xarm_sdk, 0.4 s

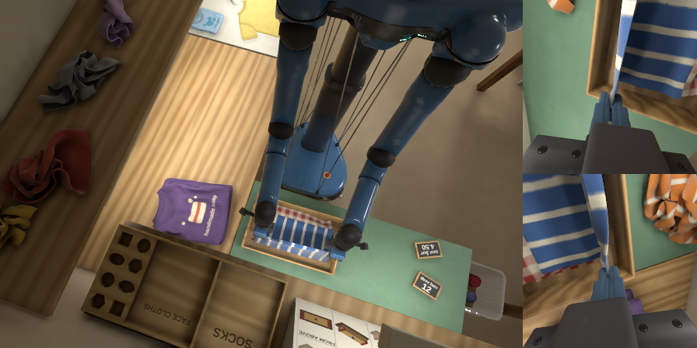R 641 -164 157, 32 0 -95, 95 0 32, 3. L 636 136 169, 32 0 -95, -95 0 -32, 6. Base. Camera 717 -136 1398, -26 -8 -96, -29 96 0
right.set_servo_cartesian([640.7, -164.0, 156.8, 161.5, 0.0, 90.3])
right.set_gripper_position(25)
left.set_servo_cartesian([636.4, 136.5, 168.9, -161.5, -0.2, -89.8])
left.set_gripper_position(57)
base.move(0.0, 0.0, 0.0)

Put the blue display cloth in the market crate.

right.set_servo_cartesian([618.3, -164.1, 138.6, 163.2, 0.0, 90.3])
right.set_gripper_position(39)
left.set_servo_cartesian([611.8, 136.3, 148.8, -163.2, 0.0, -89.8])
left.set_gripper_position(54)
base.move(0.1, 0.0, 0.0)
